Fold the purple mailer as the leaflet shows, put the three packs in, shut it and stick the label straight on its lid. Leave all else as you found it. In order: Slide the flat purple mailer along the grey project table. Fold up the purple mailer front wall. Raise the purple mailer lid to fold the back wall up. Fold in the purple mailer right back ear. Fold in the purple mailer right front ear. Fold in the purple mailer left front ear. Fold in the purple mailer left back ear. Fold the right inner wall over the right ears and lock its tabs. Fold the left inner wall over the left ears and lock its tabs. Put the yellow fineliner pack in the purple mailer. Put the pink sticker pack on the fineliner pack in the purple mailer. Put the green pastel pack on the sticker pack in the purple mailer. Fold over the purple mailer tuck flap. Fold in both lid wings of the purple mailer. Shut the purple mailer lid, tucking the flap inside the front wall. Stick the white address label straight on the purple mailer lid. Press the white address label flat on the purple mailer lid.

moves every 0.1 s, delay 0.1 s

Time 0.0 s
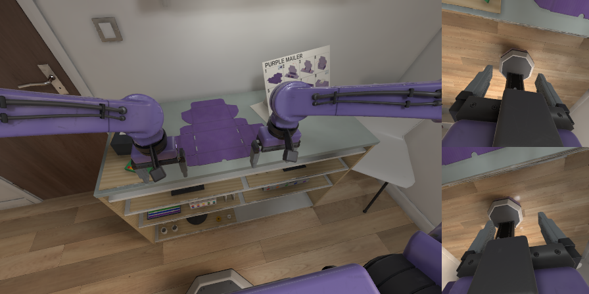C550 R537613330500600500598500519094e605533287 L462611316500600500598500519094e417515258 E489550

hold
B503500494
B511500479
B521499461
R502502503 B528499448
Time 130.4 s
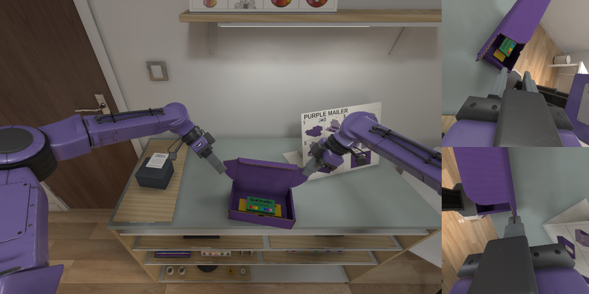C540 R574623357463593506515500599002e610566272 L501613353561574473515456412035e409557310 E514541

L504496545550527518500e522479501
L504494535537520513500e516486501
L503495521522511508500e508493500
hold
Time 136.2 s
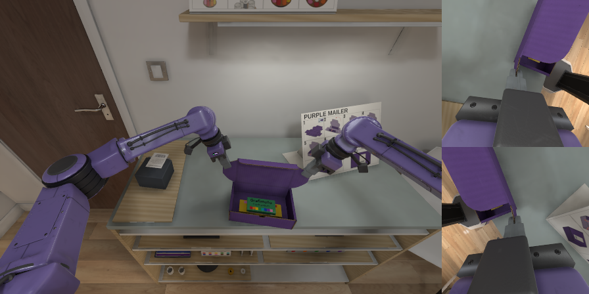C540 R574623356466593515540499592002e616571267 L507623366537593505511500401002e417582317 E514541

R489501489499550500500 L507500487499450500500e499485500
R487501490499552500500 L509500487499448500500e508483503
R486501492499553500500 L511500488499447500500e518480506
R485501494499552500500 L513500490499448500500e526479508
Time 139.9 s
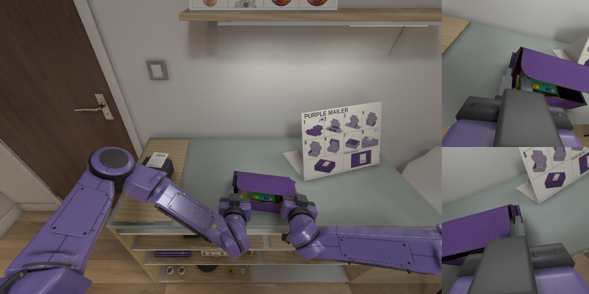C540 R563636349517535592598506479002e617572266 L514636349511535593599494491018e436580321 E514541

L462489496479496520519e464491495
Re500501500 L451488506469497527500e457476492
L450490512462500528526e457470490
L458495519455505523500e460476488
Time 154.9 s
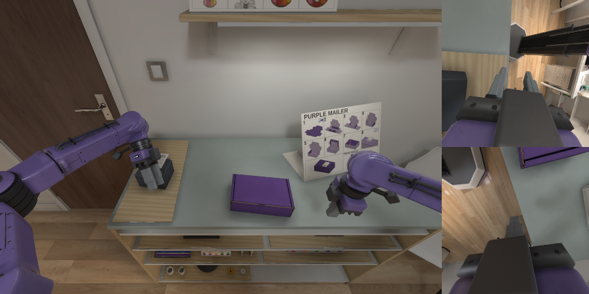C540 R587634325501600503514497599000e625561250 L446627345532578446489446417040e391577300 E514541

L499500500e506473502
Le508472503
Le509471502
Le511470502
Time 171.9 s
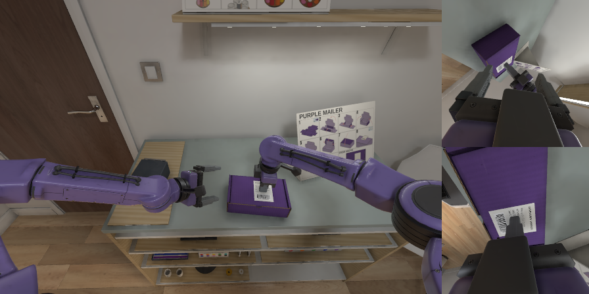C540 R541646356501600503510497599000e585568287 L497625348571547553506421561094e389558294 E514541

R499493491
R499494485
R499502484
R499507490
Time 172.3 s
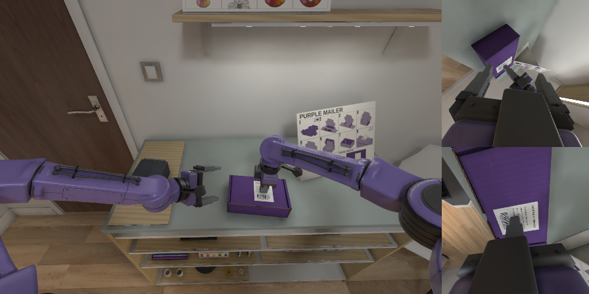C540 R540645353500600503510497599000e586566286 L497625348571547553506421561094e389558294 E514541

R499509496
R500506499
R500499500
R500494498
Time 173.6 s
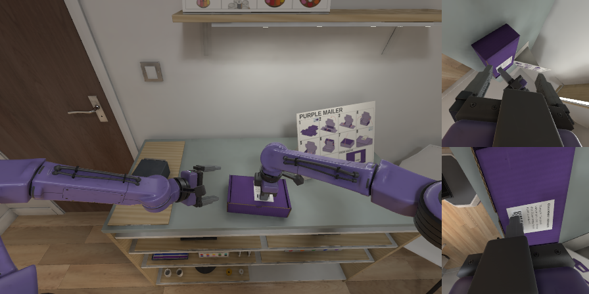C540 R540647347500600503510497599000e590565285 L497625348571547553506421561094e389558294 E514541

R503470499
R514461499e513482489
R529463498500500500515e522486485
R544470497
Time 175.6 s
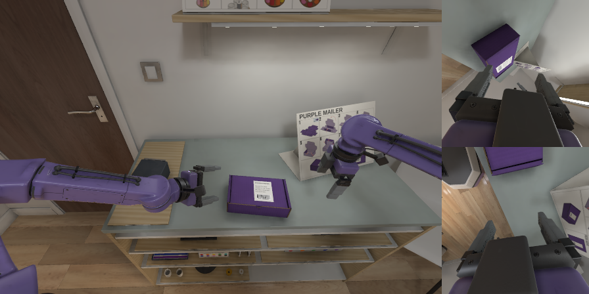C540 R587622345500600502510498599094e614557264 L497625348571547553506421561094e389558294 E514541

hold
hold
hold
hold
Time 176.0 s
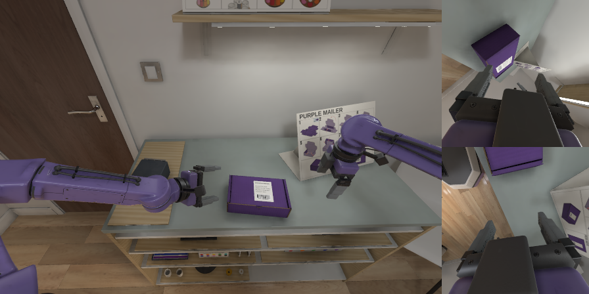C540 R587622345500600502510498599094e614557264 L497625348571547553506421561094e389558294 E514541

hold
hold
hold
hold
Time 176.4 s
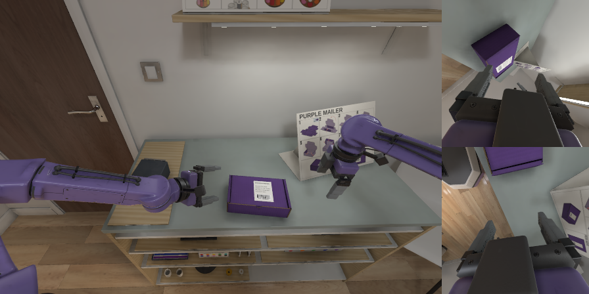C540 R587622345500600502510498599094e614557264 L497625348571547553506421561094e389558294 E514541

done
